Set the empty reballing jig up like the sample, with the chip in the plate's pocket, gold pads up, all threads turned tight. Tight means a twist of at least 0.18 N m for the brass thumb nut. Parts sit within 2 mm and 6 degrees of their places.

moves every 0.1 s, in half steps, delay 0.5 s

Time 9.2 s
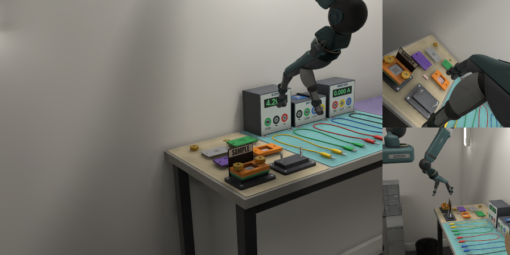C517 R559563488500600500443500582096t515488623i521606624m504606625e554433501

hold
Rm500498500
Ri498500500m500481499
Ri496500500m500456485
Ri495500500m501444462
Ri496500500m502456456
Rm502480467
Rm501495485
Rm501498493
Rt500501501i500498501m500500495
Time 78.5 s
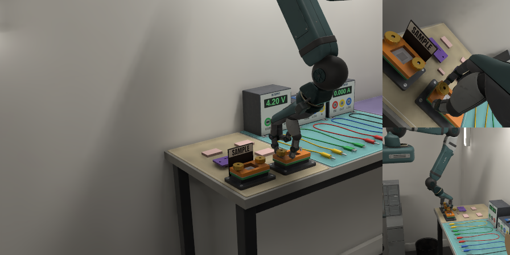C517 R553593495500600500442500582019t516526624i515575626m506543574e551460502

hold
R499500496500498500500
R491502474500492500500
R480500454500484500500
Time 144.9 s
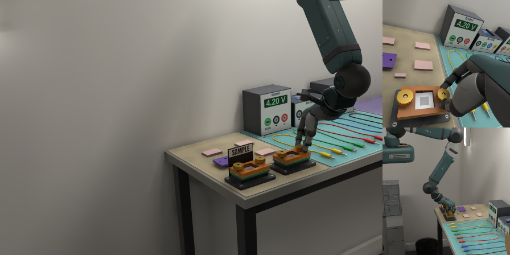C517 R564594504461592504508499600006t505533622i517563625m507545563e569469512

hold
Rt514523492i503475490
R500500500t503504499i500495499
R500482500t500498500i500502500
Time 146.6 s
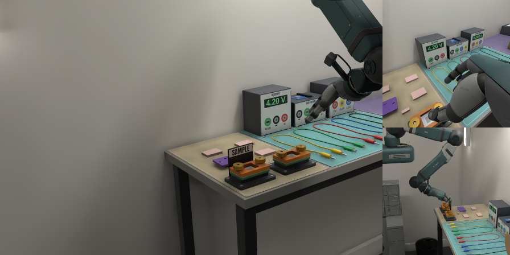C517 R569570496435570529540499592039t514510625i516584626m507544573e573472513

hold
hold
hold
hold
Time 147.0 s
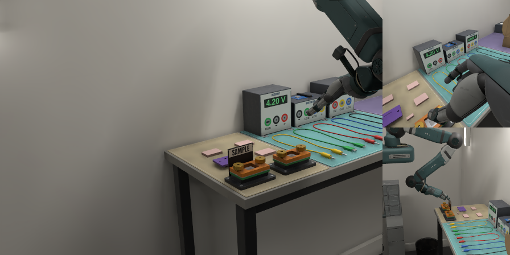C517 R570566495431564534544500590040t515509624i515584626m507544574e574475512

hold
hold
hold
hold
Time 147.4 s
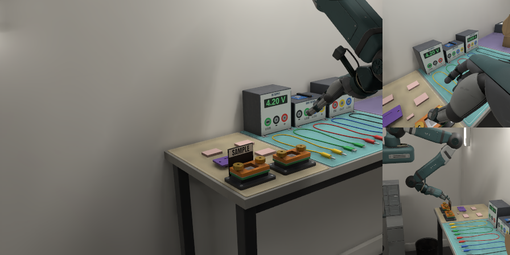C517 R570566495431564534544500590040t515509624i515584626m507544574e574475512

hold
hold
hold
hold
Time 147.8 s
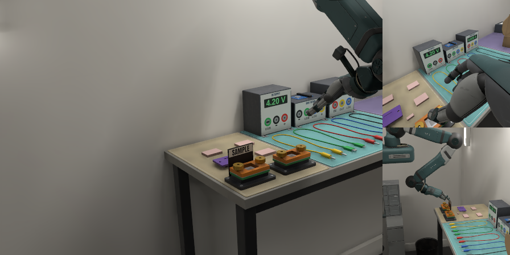C517 R570566495431564534544500590040t515509624i515584626m507544574e574475512

done
